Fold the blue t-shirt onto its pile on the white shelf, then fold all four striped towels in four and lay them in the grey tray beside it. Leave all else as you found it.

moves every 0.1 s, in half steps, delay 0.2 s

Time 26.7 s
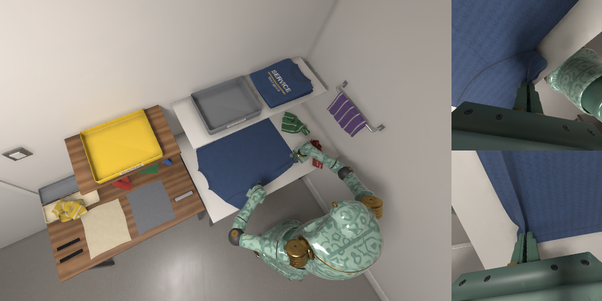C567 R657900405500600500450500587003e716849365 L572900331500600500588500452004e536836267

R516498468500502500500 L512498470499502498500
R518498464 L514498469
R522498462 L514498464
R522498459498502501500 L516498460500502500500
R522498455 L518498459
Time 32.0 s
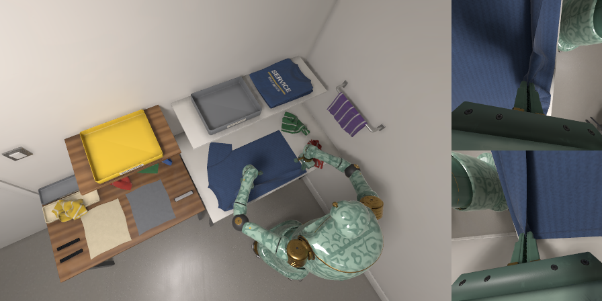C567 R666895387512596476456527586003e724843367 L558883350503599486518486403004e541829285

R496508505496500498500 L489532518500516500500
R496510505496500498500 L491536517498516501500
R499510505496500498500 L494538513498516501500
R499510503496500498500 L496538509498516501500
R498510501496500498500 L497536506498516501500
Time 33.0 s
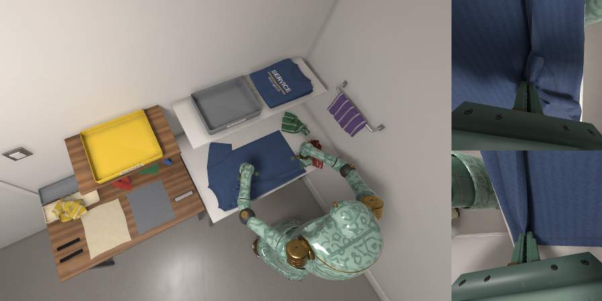C567 R665899390515594469457534583003e717844368 L554899357499598482495482402004e552836294

hold
hold
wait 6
R498500501504500502510 L501500502503500498510
R498502504510500506519 L500502504506500499519
R499502505513500506500 L500502504507500500500
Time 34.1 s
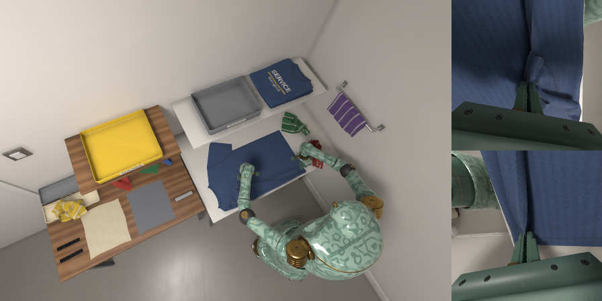C567 R665899390515594469457534583003e717844368 L555899357499598482494482402004e552836294

R499502505510500506530 L501502506507500500511
R495502507510500506500 L501502509509500499500
R495500507510500506500e506514490 L501500509509500499500
R494500510510500506500 L501500513512500500500
R492500514510500506504 L501498518513500499504
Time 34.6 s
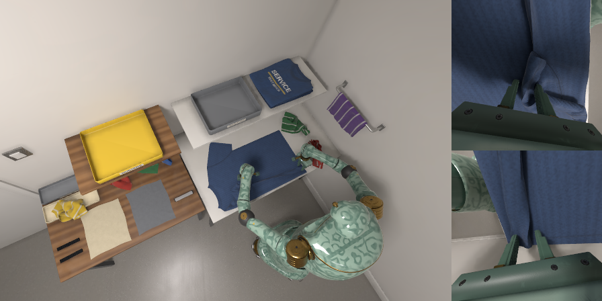C567 R664900391510597479455524586033e720846366 L555900359500599489494489401034e551838292

R490500519510500506500 L501498522515500498500
R486498524510500506500 L502500527516500500500
R486498527509500504500 L504500530516500500500
R485498530510500506503 L505498532516500500503
R484498528510500506500 L502498531516500500500
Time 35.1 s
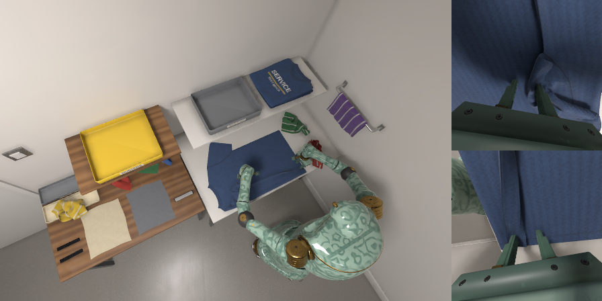C567 R661900396505599488454513588037e720848364 L555900364500600501494501400038e550839291

R486500527512500505500 L502498531518500499500
R486500524512500505500 L503498529517500497500
R489498520510500506500 L502496524515500498500
R493492516 L501492518512498500500
R495488512 L502488515510496501500
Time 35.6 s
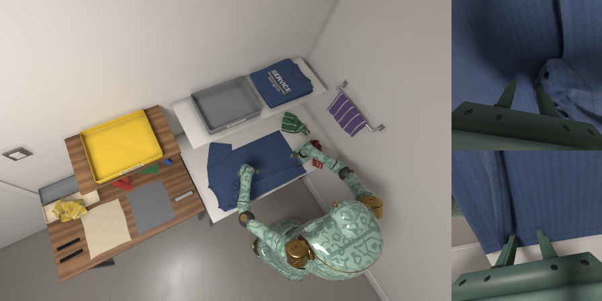C567 R657900404501600497454503589040e716849365 L556900373501599516494516402041e552840291

R494478510 L501480513509494499500
R494468510 L501470513509494499500
R493460508 L503458512507494500500
R498454508 L502452511507494500500
R497448506 L502448511507496500500
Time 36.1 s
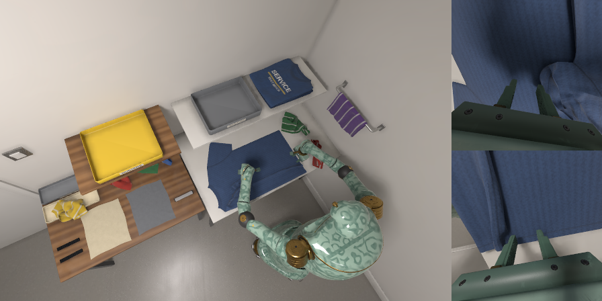C567 R655896407500600500454500589040e715846366 L556896377501597526498526403041e551840290

R497444506 L502444508507496500500
R498440504 L501440506507494500500
R499442503 L500442504507494500500
R500462500 L501464502
R500486500 L500488500
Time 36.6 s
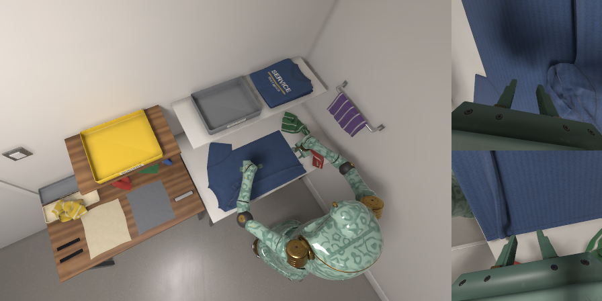C567 R654882409500600500454500589040e714839371 L556881380499595532503532405041e548836290

hold
L500498500
hold
hold
hold
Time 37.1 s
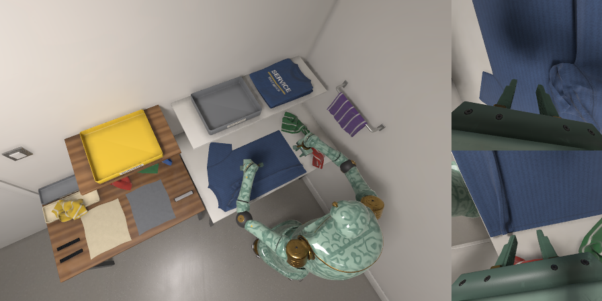C567 R654877410500600500454500589040e715837372 L556877380498594534504534406041e547834290

R501498497 L502498499
hold
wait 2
R489508490500498500500 L482508481494498506500
R482516481500496500500e486518492 L463518461489496513500
R477518476500494500500 L455520455487496517500
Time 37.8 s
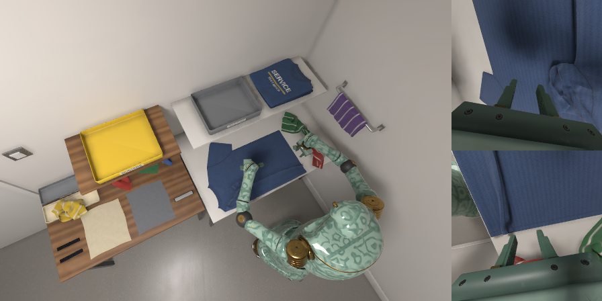C567 R654877409500600500454500589040e715837372 L556877380498594534504534406041e547834290

R477518476500494500497 L455520455485496518497
R477518476 L458520455487496517500
R480520477500496500500 L458520455487496517500
R479520475500494500500 L457520453484496516500
R477518476501494502500 L458520455484496516500
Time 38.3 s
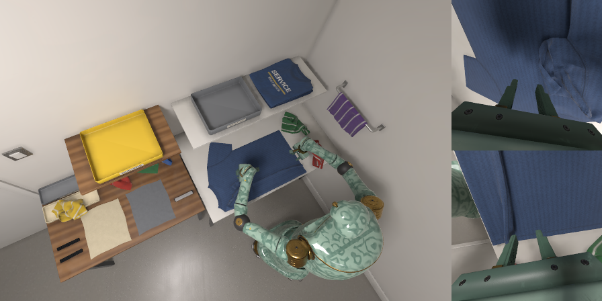C567 R649882404500600500450500587037e711841370 L545882369484596522503523403038e543834285

R477518476501496502500 L458520455485496518500
R477520476500496500497 L456518456487496517497
R477518476500494500500 L458518455487496517500
R478518478500494500500 L458518455487496517500
R477518476500494500500 L458518455487496517500
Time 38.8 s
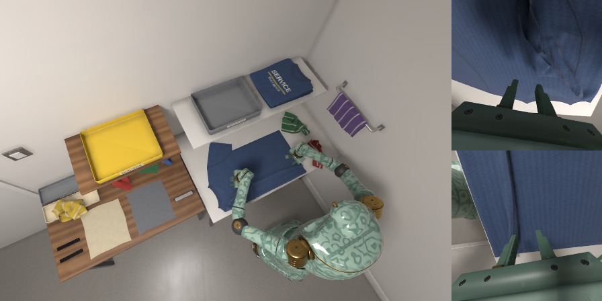C567 R642887398499600500446500584034e707844368 L533888357468594509504510401035e541834280

R480518477500496500500 L460516459487496517500
R487510486 L476510475492496510500
hold
hold
R502498499
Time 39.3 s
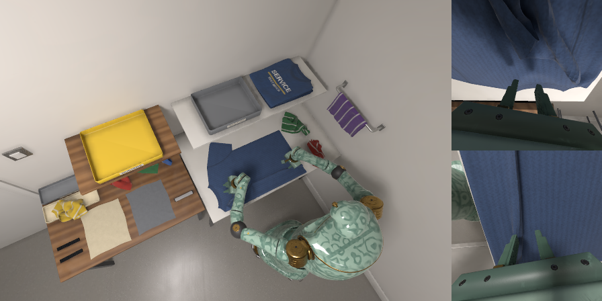C567 R637892392500600500442500582034e703847366 L523892347455589497507500400035e539835276

hold
B501500500
B503500499
R500500500 B505500498
B506501498
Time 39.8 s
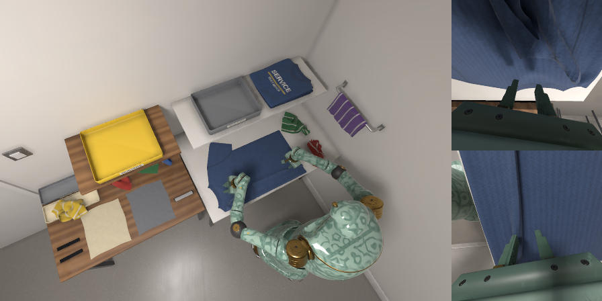C567 R637892393500600500443500582034e703847366 L523892347455589497507500400035e539835277

B508501498
B510501497
B511500497
B513501496
B515501496
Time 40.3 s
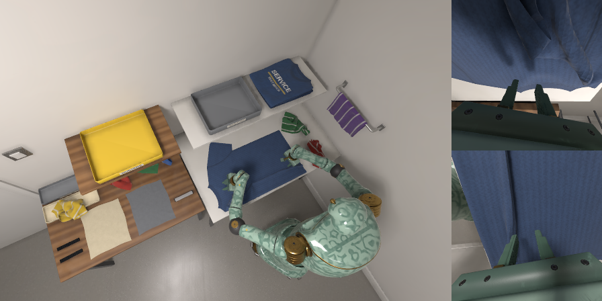C567 R636892397500600500443500582034e702847369 L522892352455589497506500400035e537835281

B517501495
B518501495
B519501494
B520501494
B521502494
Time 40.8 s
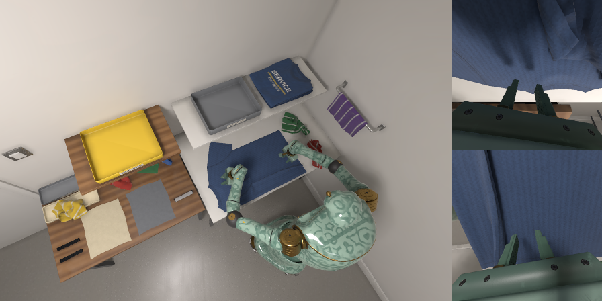C567 R634892405500600500445500583034e700847375 L519892362455589498505500400035e534835290

B522502493
B523502493
B524501493
B524501493
B524502493
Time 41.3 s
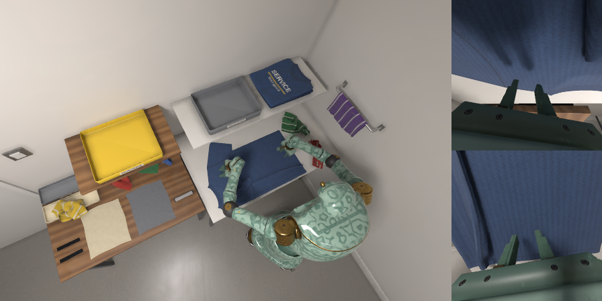C567 R631892416500600500447500585034e697847384 L515892376455589499502500400035e528835303

B525502493
B525502492
B525501492
B524501493
B524502493
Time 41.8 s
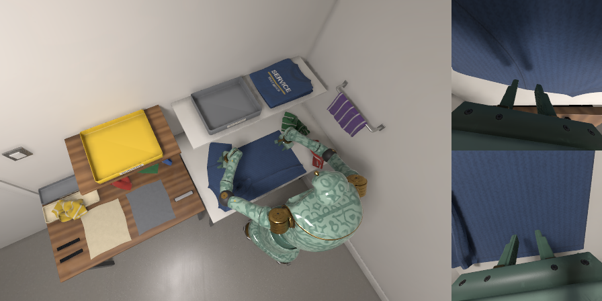C567 R629892428500600500449500586034e693847395 L512892392455589500499500400035e523835319

B524502493
L499500498 B523502493
B522501494
B521501494
B521501494
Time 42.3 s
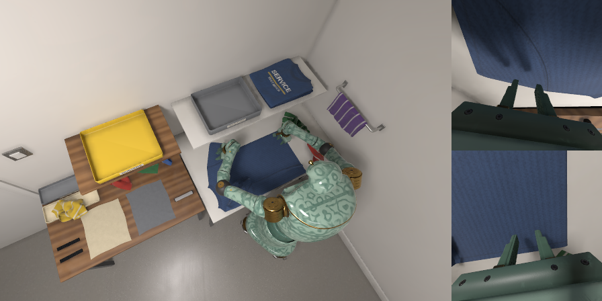C567 R627892440500600500452500587034e691847405 L509892407455589501497500400035e518835334

B519501494
B518501494
B517501495
B516501496
B514501496
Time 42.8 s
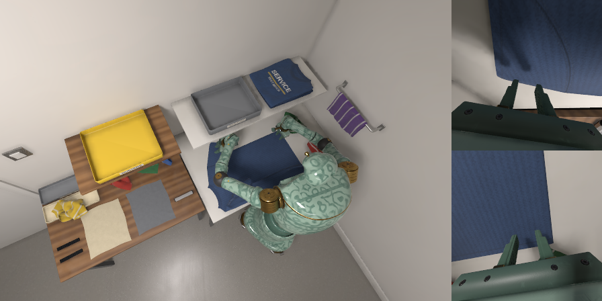C567 R626892450500600500453500589034e689847414 L507892419455589502494500400035e515835346

B512501496
B510501497
B508501498
B506501498
B505500498
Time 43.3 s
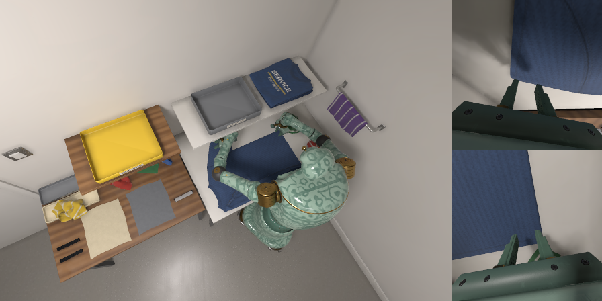C567 R625892456500600500455500589034e687847420 L506892427455589503493500400035e512835355

B503500499
hold
hold
hold
hold
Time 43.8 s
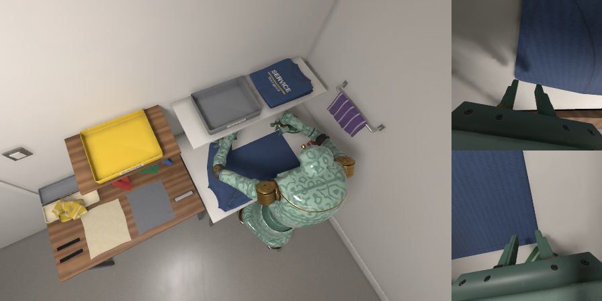C567 R625892458500600500455500589034e687847422 L505892429455589503493500400035e511835357

R510514508 L501512506501500502500
R516528516 L500524512500500504500
R517532518500498500500 L501526513500500504500
R514528515 L500522512501500506500
R511522510 L500518507501500506500
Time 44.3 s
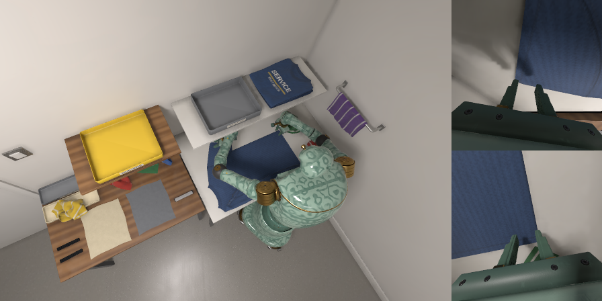C567 R627896460500600500455500589034e687848421 L505896431453588503493500400035e513836358

R507518505 L500516504500500504500
R504514502 L498514501
R501512502 L500512500
R499508498 L502510499
R499506498 L502506499500500500497
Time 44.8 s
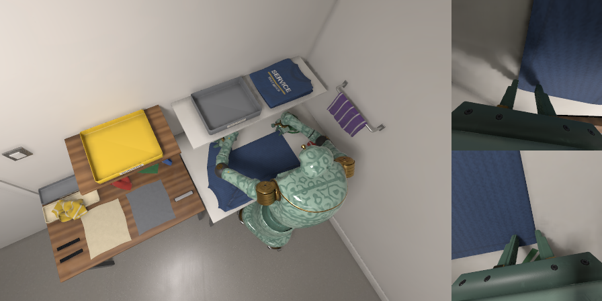C567 R629902462500600500454500589034e687850420 L505900433450587503493500400035e516838361

R500504500500500500497 L502504499500500500509
R500504500500500500492 L502504499500500500496
R501504497
R501504497502500499496 L501504497500500500490
R501504495 L499504494
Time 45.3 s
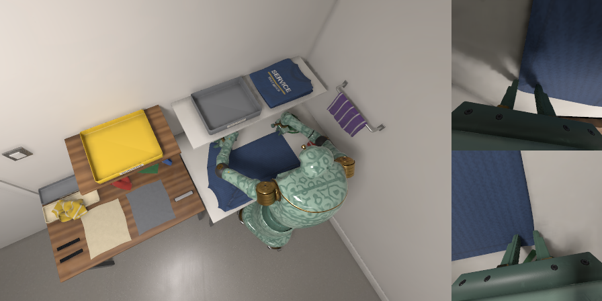C567 R629902462500600500454500589026e687850419 L505901433450586504493500400028e517839361

R503504494500500500494 L498504492499500498493
R505504493 L499504491
R505504493500500500495 L499504491500500500495
R504504491 L498504489
R504504491500500500495 L498504489500500500496
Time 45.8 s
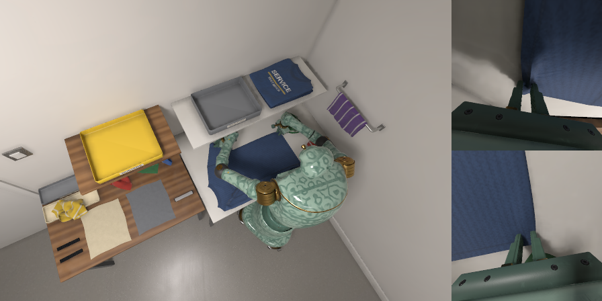C567 R630902461500600500454500589012e688850419 L505901431450587504493500400012e516839360

R504504491 L498504489
R503504494500500500495 L499504491
R503504494 L500504493
R503504494 L499504494
hold
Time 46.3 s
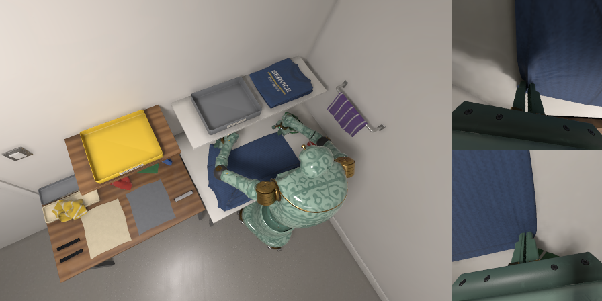C567 R630902460500600501454499589002e690851418 L505901429450586504493501400007e514839358

hold
hold
R501500497 L501488495501494497500
R501496497500500500500 L504472491501490495500
R502492499503500501500 L505462488501490495495
R503488498 L505462485502492496500
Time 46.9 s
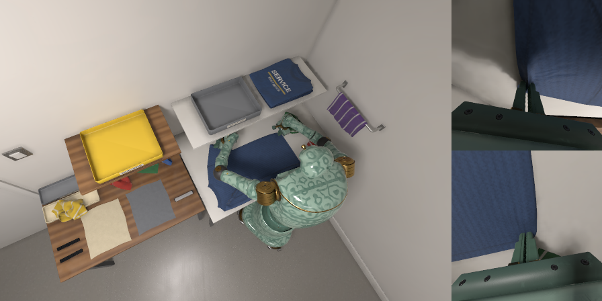C567 R631902459500600501454499589002e690851418 L505900429450587504494501400006e514839357

R502488496504500502500 L507464484502490496500
R501488497 L508468482502490496500
R501490497504500502500 L512470477505488493500
R500490500504500502500 L514472473506484490500
R502492499506500503500 L516474468506482490500
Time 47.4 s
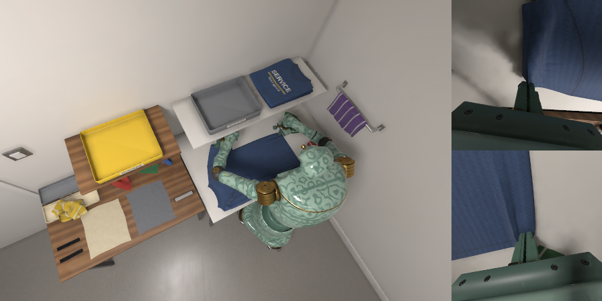C567 R631900459498600503454497589002e692851418 L507891425454589502503503400003e510836355

R501492497506500503500 L518474464506484490500
R502492496505500501500 L523476456507484489500
R501490497505500501500 L525476451507482489500
R502492496505500504500 L527478447506482490500
R502492496505500504500 L530478441506482490500
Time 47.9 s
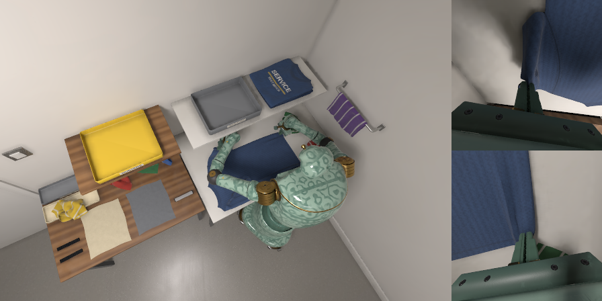C567 R631897458496600508454491588002e695851418 L512884416462593502519509402003e505832347

R502494496506500503500 L534480436506484490500
R501494495506500503500 L534482431506484490500
R501494495506500503500 L535482429506482490500
R502494496 L536484430506484490500
R503496498503500501500 L525492455502490492500
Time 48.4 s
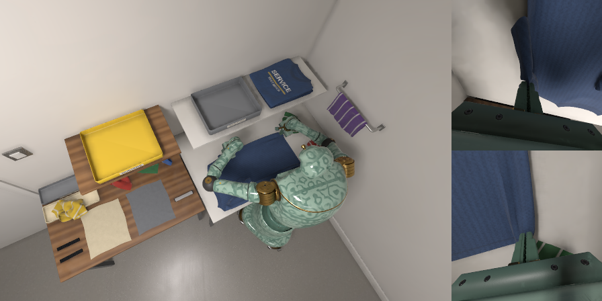C567 R631896457493599513454485588002e698852416 L520878400470595503534513407003e499826336

R502498499 L509498483
hold
hold
hold
hold
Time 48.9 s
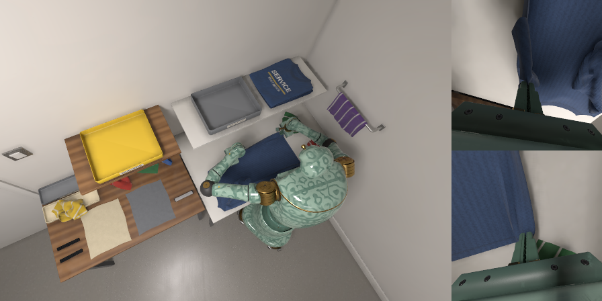C567 R632895457492599515455483587002e700852416 L525876391475597503542513410003e496823329

B493499500
B479497500
B464495500
B453493500
B450493500
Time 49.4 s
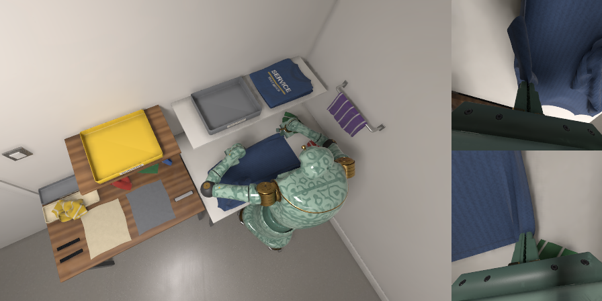C567 R633896454493599515455483588002e701852413 L526876388476597502542513410003e498823326

B455493500
B466495500
B483498500
hold
hold
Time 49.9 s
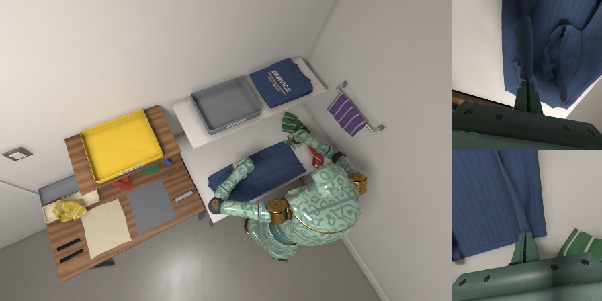C567 R645895432492598516455482587002e712852392 L538876366475597503542514410003e509823305

hold
hold
hold
hold
hold
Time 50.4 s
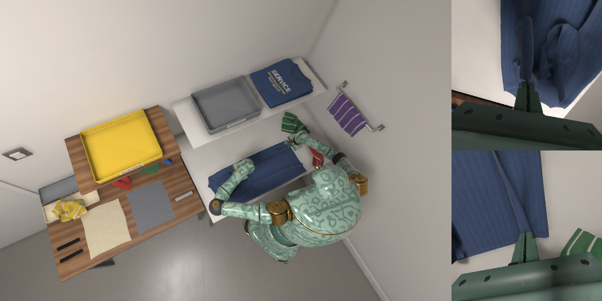C567 R645895432492599515455483587002e712852391 L538876365475597503542514410003e509823304

hold
hold
hold
hold
hold
hold
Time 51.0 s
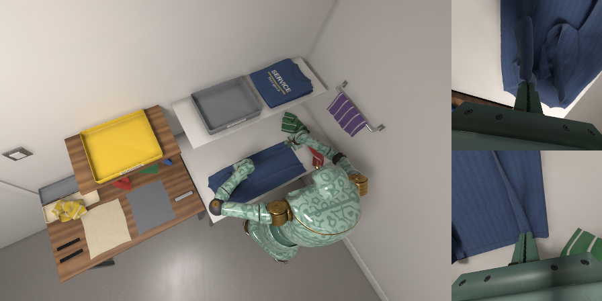C567 R645895432492599515455483587002e712852391 L538876366475597503542513410003e509823304

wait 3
R501502497504500502500 L509508483505492497500
R502504496509500504500 L518518467512486493500
R504504495510500506500 L521522460514484492500
R503504494511500507500 L518522464514482492500
R504506495510500506500 L517522469514482492500
R502504496510500506500 L517522469514482492500
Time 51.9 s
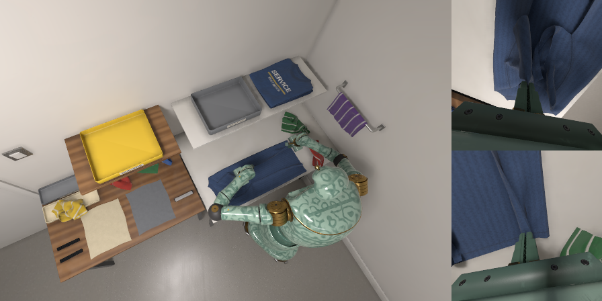C567 R645896431489597521455476586002e715853389 L541880359479597509551518416003e508822298

R502504496510500506500 L514522473514482492500
R502504496510500506500 L513522479512482493500
R501506497510500506500 L511524482510484497500
R501506497510500506500 L509526483505484501500
R502508496509500504500 L509530483504482502500
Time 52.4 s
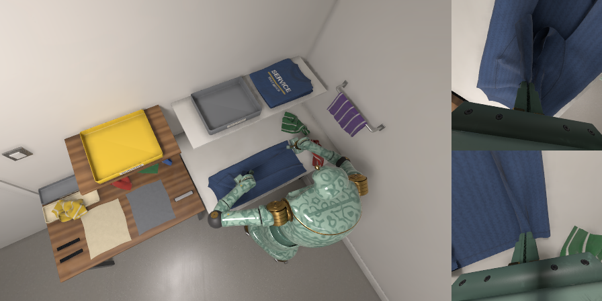C567 R646897430484594530457466583002e719856385 L545886352483597517566524429003e508820288

R503508498509500504500 L507530484502482503500
R501508497507500505500 L506528487503482505500
R501506497507500505500 L507526489503482505500
R501504497509500504500 L506520490504482502500
R501502497506500503510 L505514493504484502510
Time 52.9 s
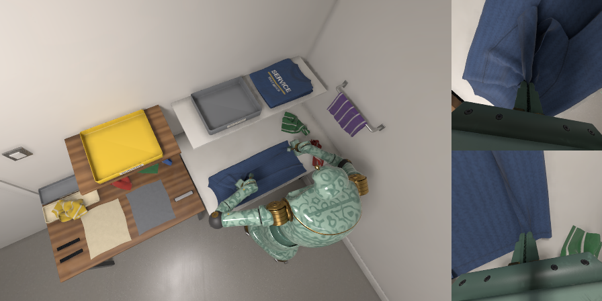C567 R646900430480591538458458580002e723858381 L547894348477596518576529441003e509825288

R502500496497500499500 L505508493500490500509
R504502495487500494521 L506504494494498494510
R503500494483500491500 L505502497495500491500
R502502492482500489511 L505502497495500491522
R503500494482500489500 L507500496496500493500
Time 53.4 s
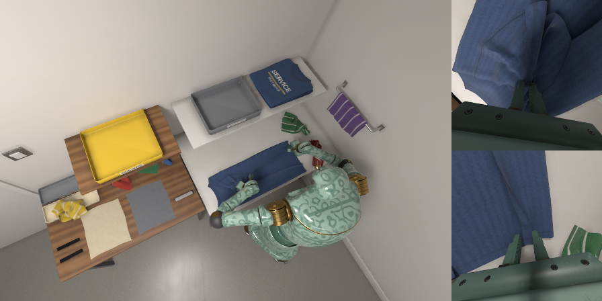C567 R647900429481592535458460581022e723858381 L548897347477596515581527448012e511828288

R505504493481500490500 L510500494495500491524
R506502487482500492500 L514500492494500490500
R509500483484500493503 L516500488491500489500
R512500477486500492500 L521498485491500489500
R514500473485500490500 L528498484493500488503
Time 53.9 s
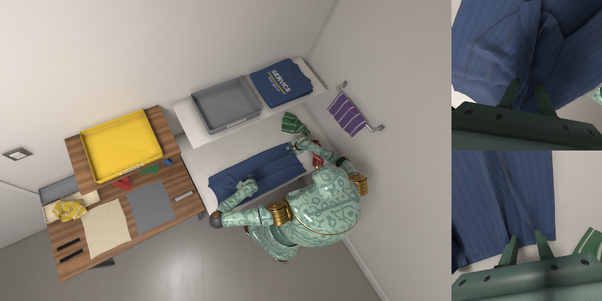C567 R648900426489598519455478587036e719856385 L551898345485598510583518447036e510827288

R517500469483500491500 L529498483493500488500
R517500469484500493503 L527498482493500488500
R515500470484500493500 L522496487493500488500
R513498474486500492500 L516496491494500490500
R508494479490500494500e499498503 L507492496496500493500
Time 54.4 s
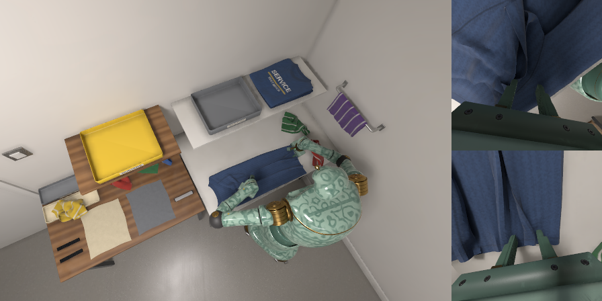C567 R652901419497600506454493589039e719854387 L558898341496600503584505446039e510827288

R506490483 L498488501
R503482482 L491480505
R502474483 L488472507
R497466483 L484462512
R494458482 L480456517
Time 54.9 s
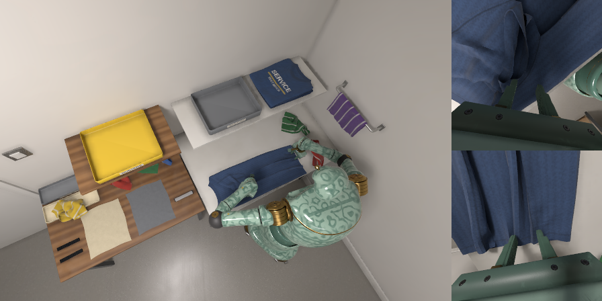C567 R653898413500600500454500589039e720853388 L558894341500600500584500447039e509825288

R494454482 L472450519
R493450483 L469448523498500501500
R488446484 L464444526
R487446486 L464444526
R492466491 L477464516
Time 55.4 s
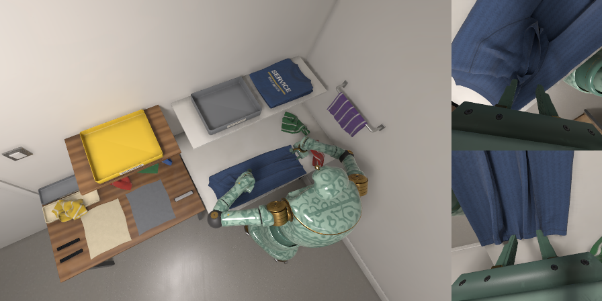C567 R652886409500600500454500589039e721846393 L551881346500600500584500446039e508818288

L491488505
hold
R500498500
hold
hold
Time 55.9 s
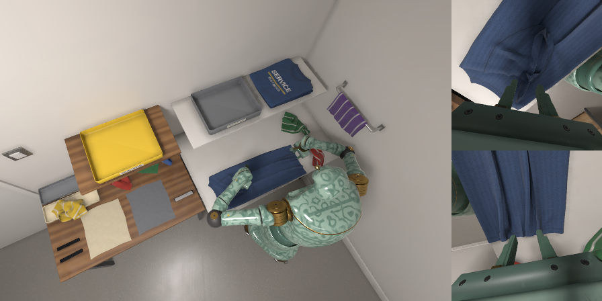C567 R650880407500600500454500589039e720841397 L547875349500600500584500447039e507815288

R497516530500500500495e488520491
R490534559500500500490
R490540566
R491536563502500499495
R492534553
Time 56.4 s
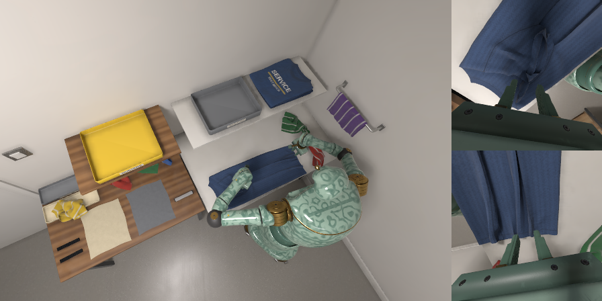C567 R649885415500600499454501589029e717844396 L547875349500600500585500447039e507815288

R494534545503500501495
R496532533
R499528522
R500526512
R500526504
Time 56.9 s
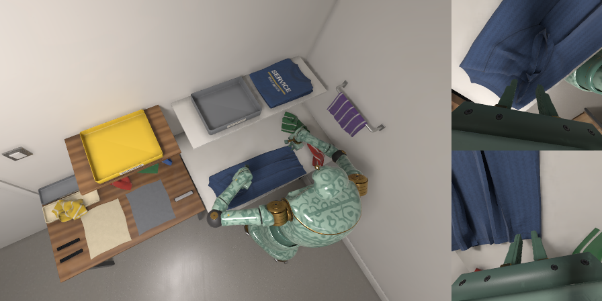C567 R647894427500600500454501589019e710849394 L547875349500600500584500447039e507815288

R501526502e494518485
R501524502
R501518502
R499512503
R498506504
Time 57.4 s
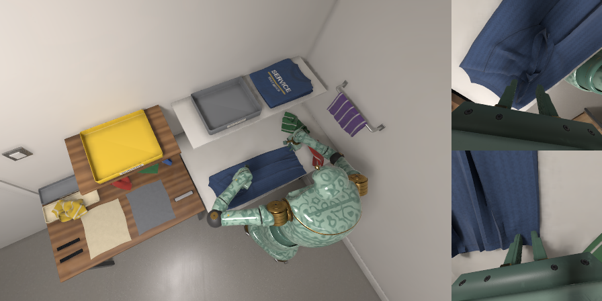C567 R647901429500600500454500589019e709853391 L547875349500600500585500447039e507815288

R496502505
R494502510
R492500514
R489500518
R488502519
